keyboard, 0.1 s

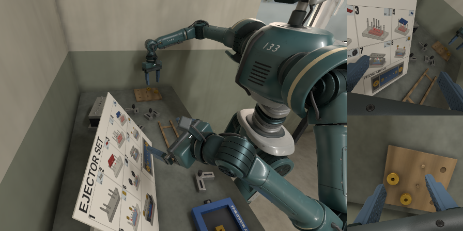R -92 469 995, 6 100 -7, -74 0 -67, 63. L 6 331 366, -62 40 68, 62 -28 73, 110. Base. Camera 1424, 4 58 81, 100 -7 0

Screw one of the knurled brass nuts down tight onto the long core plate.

R> d6 f9 w8 i1 q3 j1
